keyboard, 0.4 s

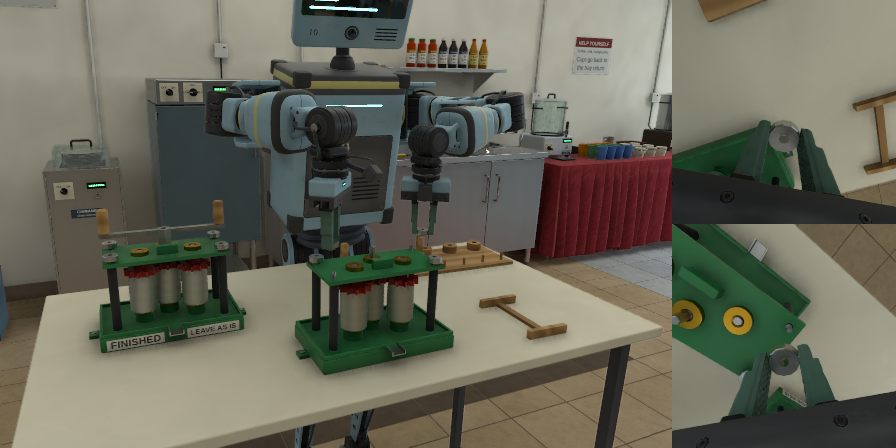R -6 293 947, 1 100 0, -29 1 -96, 28. L 212 349 1228, 0 100 0, 98 0 -17, 28. Base. Camera 540, 0 27 96, 100 -1 0

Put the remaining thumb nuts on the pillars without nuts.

R> d5 f27 s10 q3 x28 L> a26 r34 s71 q16 x27
